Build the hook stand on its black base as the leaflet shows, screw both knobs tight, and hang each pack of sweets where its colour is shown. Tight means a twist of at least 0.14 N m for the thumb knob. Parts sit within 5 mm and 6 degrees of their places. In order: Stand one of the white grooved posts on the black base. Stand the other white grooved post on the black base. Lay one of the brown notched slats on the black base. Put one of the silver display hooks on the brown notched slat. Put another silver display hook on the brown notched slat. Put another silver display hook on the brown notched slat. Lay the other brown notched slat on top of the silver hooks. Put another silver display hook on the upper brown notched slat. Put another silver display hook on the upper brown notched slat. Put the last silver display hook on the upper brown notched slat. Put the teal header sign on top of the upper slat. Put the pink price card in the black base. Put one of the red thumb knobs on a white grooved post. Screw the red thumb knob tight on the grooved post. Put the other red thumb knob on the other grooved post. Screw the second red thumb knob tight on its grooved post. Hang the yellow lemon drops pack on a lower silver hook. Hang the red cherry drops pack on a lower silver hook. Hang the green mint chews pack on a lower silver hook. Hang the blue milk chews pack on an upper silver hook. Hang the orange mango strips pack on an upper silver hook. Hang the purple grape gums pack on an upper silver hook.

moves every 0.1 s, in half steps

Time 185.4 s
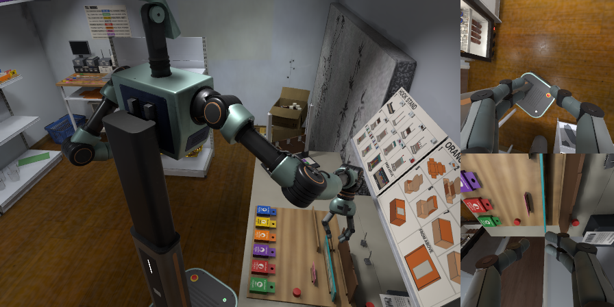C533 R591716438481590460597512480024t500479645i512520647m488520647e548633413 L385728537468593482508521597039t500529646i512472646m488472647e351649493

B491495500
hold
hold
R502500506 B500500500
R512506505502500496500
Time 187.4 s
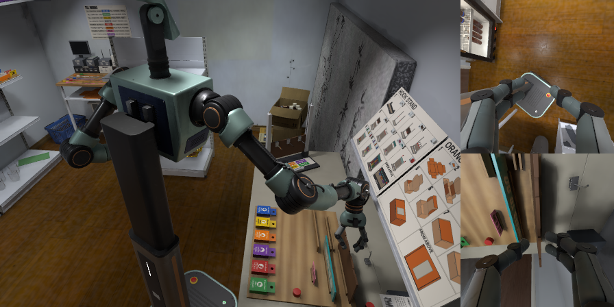C533 R607731440499595469599496486024t500479645i512520647m488520647e544646420 L384728534468593482508522597039t500529646i512472646m488472647e350649490

R500542494
R498538491
R498530491
R498522491
R499514496
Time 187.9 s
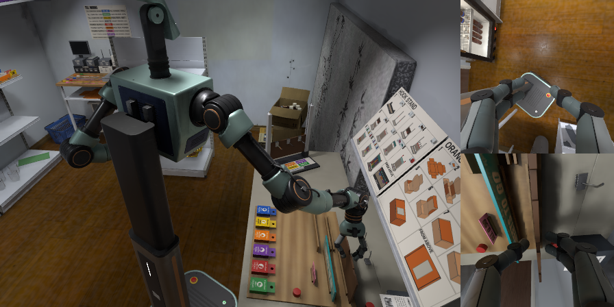C533 R608741438499595469599497486024t500479645i512520647m488520647e543652425 L384728534468593482508522597039t500529646i512472646m488472647e350649490

hold
hold
R497496500
hold
Rt500504500i500496500m500495500
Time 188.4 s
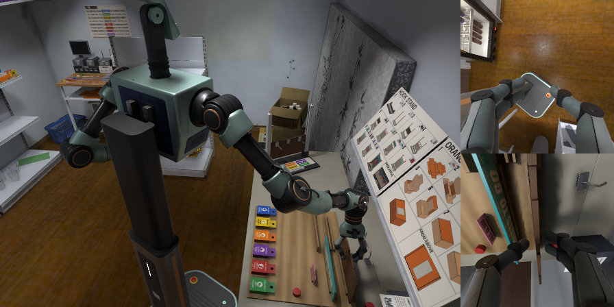C533 R608741437499595469599496486024t500479645i512520647m488520647e542652426 L384728534468593482508522597039t500529646i512472646m488472647e350649490

Ri500495500
Rt500505500i500495500m500494500
R498498501t500505500i500495500m500494500
Rt500504500i500495500m500494500
Rt500504500i500495500m500494500
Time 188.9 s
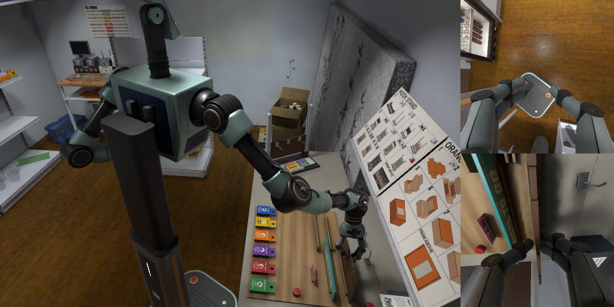C533 R608741437499595469599496486009t500486645i512513647m488511647e542652426 L384728534468593482508522597039t500529646i512472646m488472647e350649490

Rt500504500i500495500m500494500
Rt500504500i500495500m500494500
Rt500499500i500495500m500499499
Rt500501500i500497500m500497499
Rt500512494i500492496m500489495
Rt500524487i500485491m500481491
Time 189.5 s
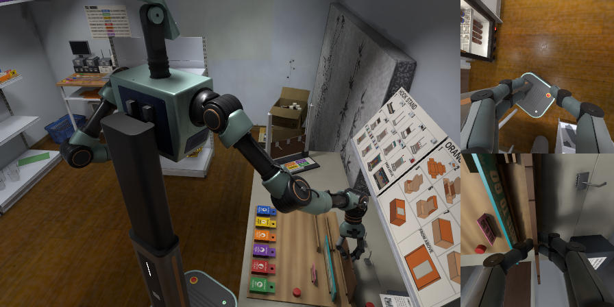C533 R608741437499595469599496486002t500488646i512507647m488507647e542652426 L384728534468593482508522597039t500529646i512472646m488472647e350649490

Rt500531481i500479488m500476487
hold
R498494501t500528483m500476487
R498484501
R497472500
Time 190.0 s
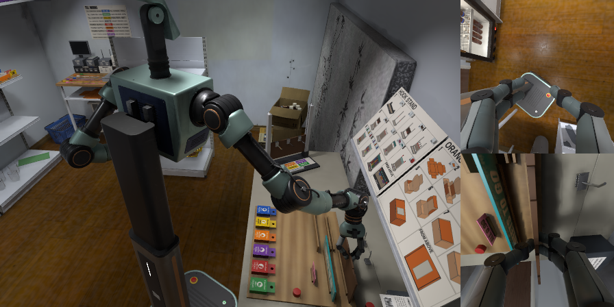C533 R608741437499595469599496486000t500490645i512506646m488507647e542652425 L385728534468593482508522597039t500529646i512472646m488472647e350649490

R499456498
R497446500
R498440501
R496444501
R498454501
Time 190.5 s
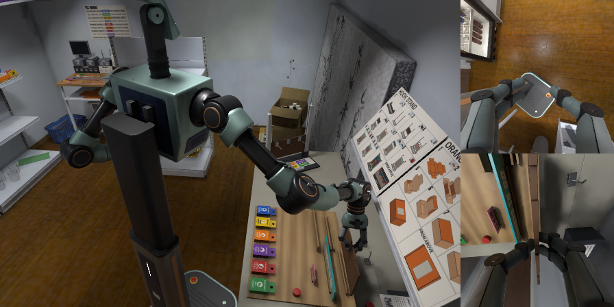C533 R608728437500595469599496486000t500490645i512507646m488506647e545642416 L384728534468593482508522597039t500529646i512472646m488472647e350649490

R498468501
R498482501
hold
hold
R497496515504494502500
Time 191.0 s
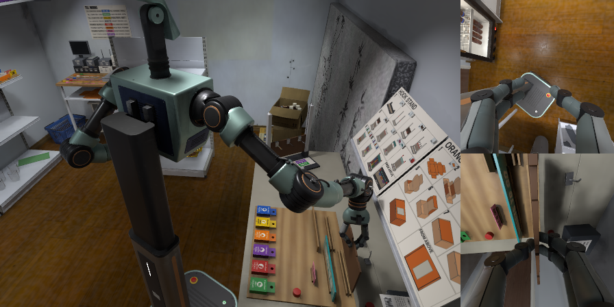C533 R608724437499595469599496486000t500490645i512507646m488506647e546639415 L385728534468593482508522597039t500529646i512472646m488472647e350649490

R496496532507488502500
R495496556510480502500
R494494576513470502500
R492490593515462503500
R487488603515456503500
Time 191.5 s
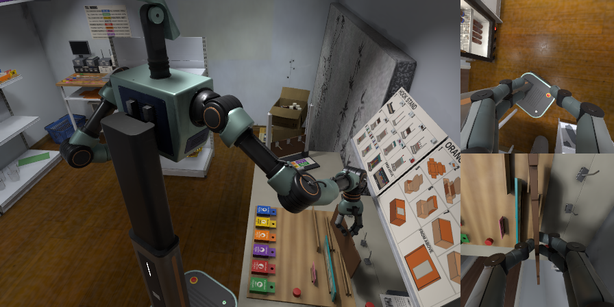C533 R607723453503598479600499508000t500490645i512507646m488506647e546644419 L384728534468593482508522597039t500529646i512472646m488472647e350649490

R485482609514454504500
R483478606508452504500
R480474606505450503500
R477470606504450502500
R475466607503452503500
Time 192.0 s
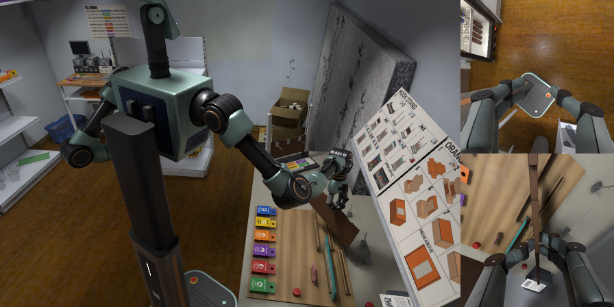C533 R603718482506599489587500550000t500490645i512507646m488506647e543654432 L384728534468593482508522597039t500529646i512472646m488472647e350649490

R474464606501452502500
R476462602503454500500
R476460602506454500500
R476456602506456500500
R478456595507460499500
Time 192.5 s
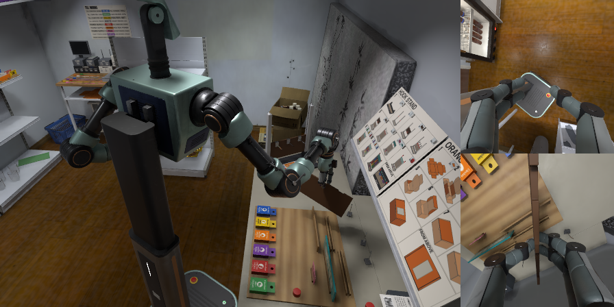C533 R597709509509599495558499581000t500490645i512507646m488506647e540662454 L384728534468593482508522597039t500529646i512472646m488472647e350649490

R479458586509464498500
R483464572509470498500
R487474550506478498500
R492480533504484499500
R494488515
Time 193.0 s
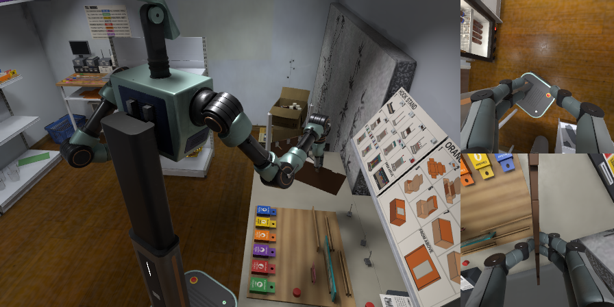C533 R594701527511599503536493593000t500490645i512507646m488506647e538663467 L384728535468593482508522597039t500529646i512472646m488472647e350649490

hold
R499498498502500499500
hold
hold
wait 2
R497496497
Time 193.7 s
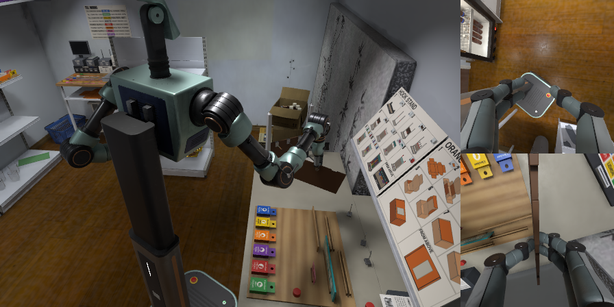C533 R594701528511599504535492593000t500490645i512507646m488506647e538663467 L384728534468593482508522597039t500529646i512472646m488472647e350649490

hold
R497496497
R497496497
hold
hold
B502503500
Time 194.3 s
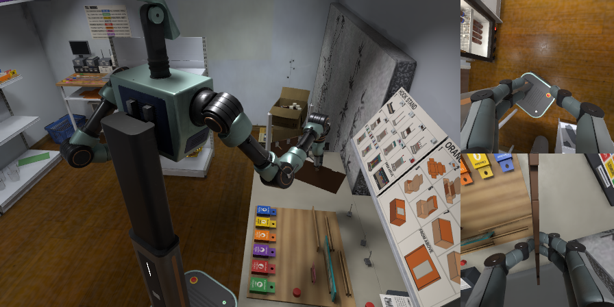C533 R594700527511599504535492593000t500490645i512507646m488506647e538663466 L384728535468593482508522597039t500529646i512472646m488472647e350649490

B509510499
B519520499
B529531498
B536539498
B540543498
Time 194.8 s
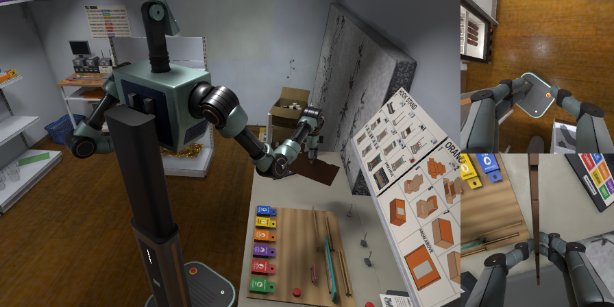C533 R591700545511599504536492593000t500490645i512507646m488506647e535663482 L381728554468593482509522597039t500529646i512472646m488472647e347649507

B542545498
B540543497
B536538498
B529530498
B518519499
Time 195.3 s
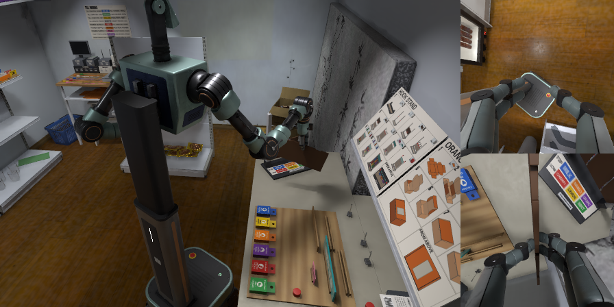C533 R587700573511599504536492593000t500490645i512507646m488506647e530663510 L377728582468593482510522597039t500529646i512472646m488472647e343649536

B508509499
hold
hold
hold
hold
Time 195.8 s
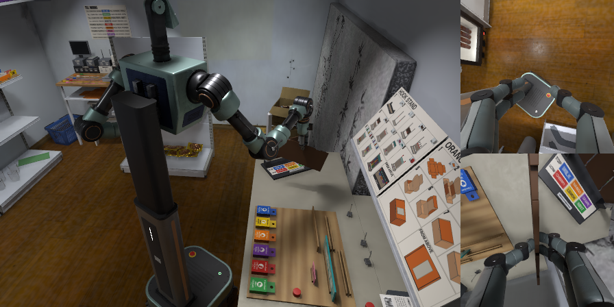C533 R587700571511599504536492593000t500490645i512507646m488506647e530663512 L377727582468593483510521597039t500529646i512472646m488472647e343649539

hold
hold
hold
hold
hold
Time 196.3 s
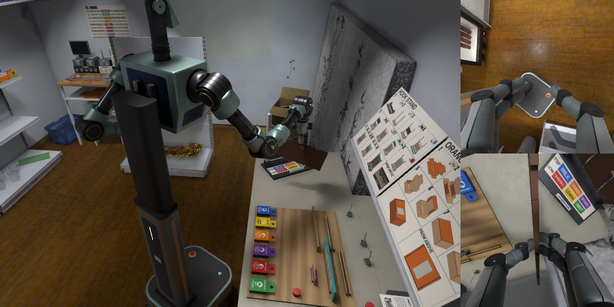C533 R587700573511599504536492593000t500490645i512507646m488506647e530663513 L377728583468593482510522597039t500529646i512472646m488472647e343649539

hold
R496490514502496499500
R493482529503492497500
R495468546505490496500
R498454559506488492500
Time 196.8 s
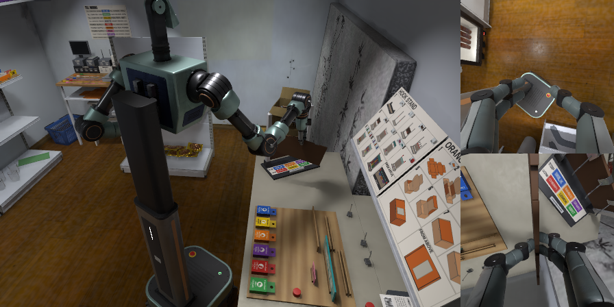C533 R587696580513599507531489594000t500490645i512507646m488506647e529663517 L377728583468593482510522597039t500529646i512472646m488472647e343649539

R503440568509486489500
R507432573511484488500
R509422576512484487500
R511420575511484485500
R511418572511484485500
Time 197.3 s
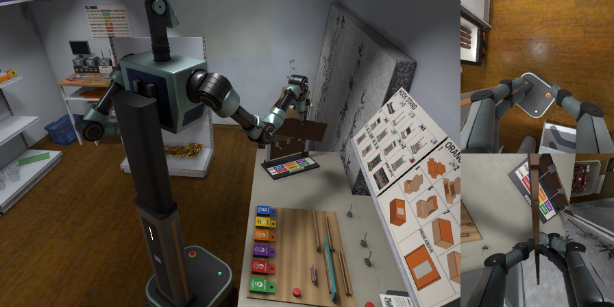C533 R590678600523595519515477596000t500490645i512507646m488506647e530657533 L377728583468593482510522597039t500529646i512472646m488472647e343649539

R507418570510484487500
R503416571507480486500
R500418571504478486500
R492420575498472486500
R482426575492468488500
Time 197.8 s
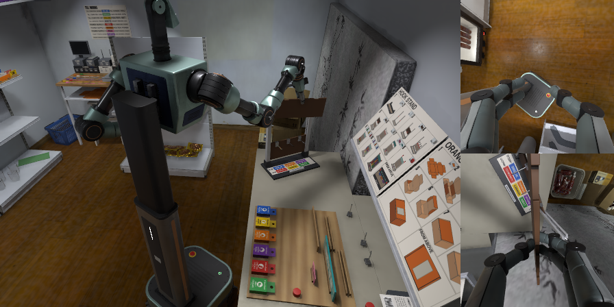C533 R590657620529592527491475596000t500490645i512507646m488506647e530645550 L377728583468593482510522597039t500529646i512472646m488472647e343649539

R467440575487462490500
R459456566481460493500
R459474550479466494500
R466486531483474496500
R478494514492484499500
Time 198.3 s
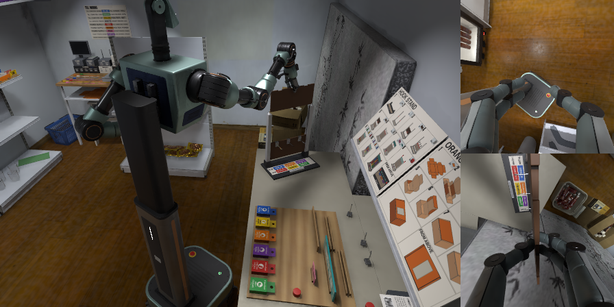C533 R581649635526594520461491592000t500490644i512507646m488506647e525631565 L377728583468593482510522597039t500529646i512472646m488472647e343649539

R490496503496494501500
hold
R500496497500500500500
hold
Ri500479488
R497498497
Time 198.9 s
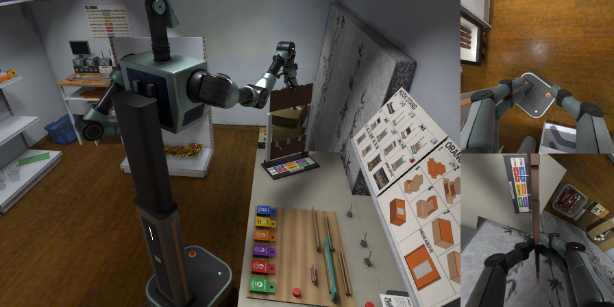C533 R581649635526595520460492591000t500490645i512507646m488506647e525630566 L377728583468593482510522597039t500529646i512472646m488472647e343649539

R500500500
R503504503
R504504505
R503506503
R501506504
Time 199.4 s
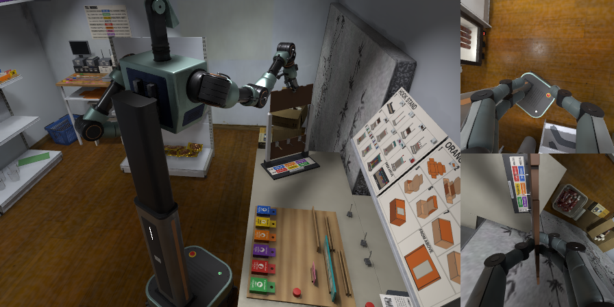C533 R582651637526595520460492591000t500490645i512507646m488506647e525629566 L377728583468593482510522597039t500529646i512472646m488472647e343649539

R501504504
R501502502
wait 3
R497496497
hold
R497496497501500502500
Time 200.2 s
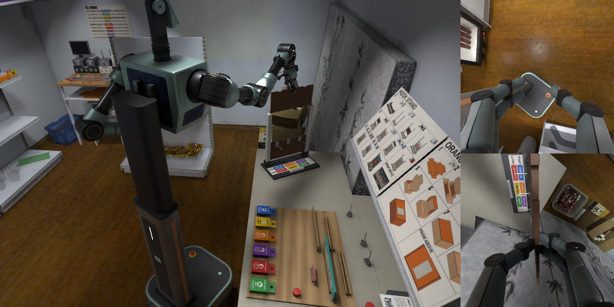C533 R582652638526595520460492591000t500490645i512507646m488506647e525628566 L377728583468593482510522597039t500529646i512472646m488472647e343649539

hold
hold
hold
hold
R497498497
R497502497
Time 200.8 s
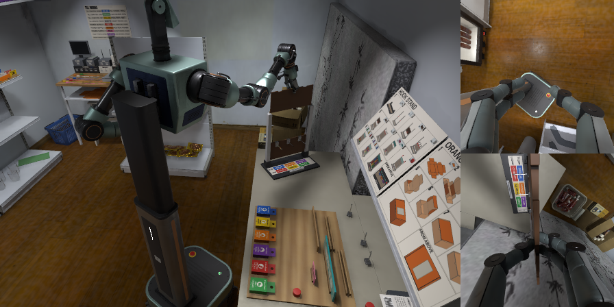C533 R582652637525595520460491591000t500490645i512507646m488506647e525628566 L377728583468593482510522597039t500529646i512472646m488472647e343649539

R497506497
R499508496
R499508496
R500508497
R499508498
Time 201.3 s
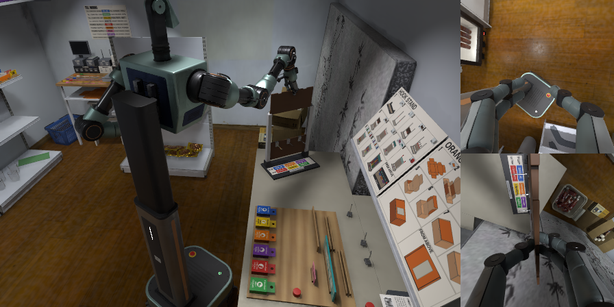C533 R582655637525595520460491591000t500490645i512507646m488506647e525630566 L377728583468593482510522597039t500529646i512472646m488472647e343649539

R497508497
R497508497
R497508497
R497508497
R497508497
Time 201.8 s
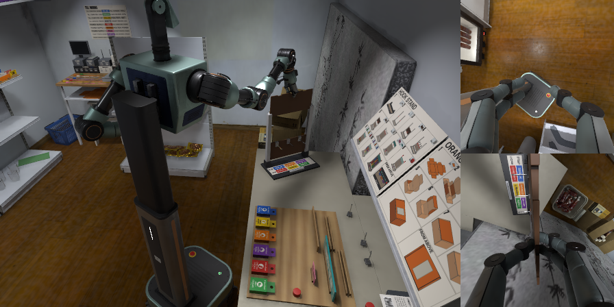C533 R582658637525595520460491591000t500490645i512507646m488506647e524631565 L377728583468593482510522597039t500529646i512472646m488472647e343649539

hold
hold
hold
R500512497
R500530497
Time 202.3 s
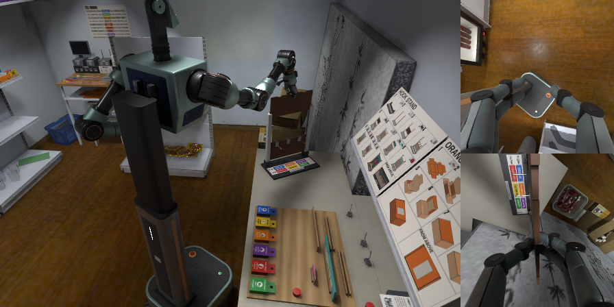C533 R582661637525595520460491591000t500490645i512507646m488506647e524632565 L377728583468593482510522597039t500529646i512472646m488472647e343649539

R499546496
R499552498
R497558497
R497556497
R497556497
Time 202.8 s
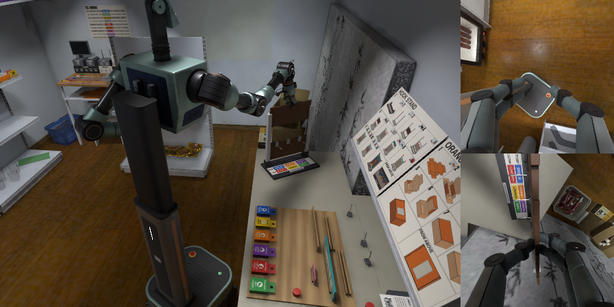C533 R582676637525595520460491591000t500490645i512507646m488506647e522638562 L377728583468593482510522597039t500529646i512472646m488472647e343649539

R500556497
R499556496
R497556497
R499556498
R499556498
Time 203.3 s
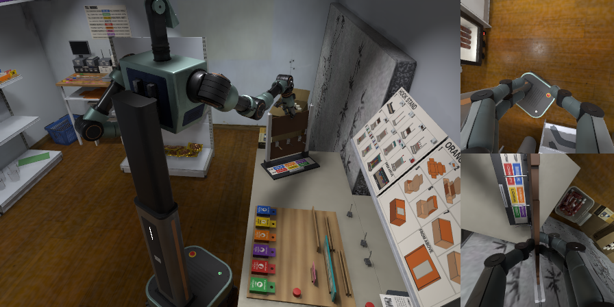C533 R582692637525595520460491591000t500490645i512507646m488506647e521641561 L377728583468593482510522597039t500529646i512472646m488472647e343649539

R497544497
R497532497
R499514498
hold
hold
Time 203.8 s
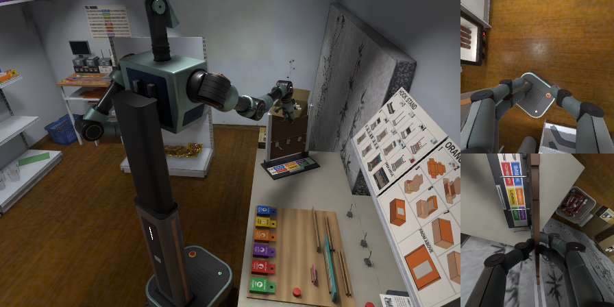C533 R582698637525595520461491591000t500490645i512507646m488506647e521641560 L377728583468593482510522597039t500529646i512472646m488472647e343649539

R497496497
hold
R499500496
R499504496
R499506496
R497506497
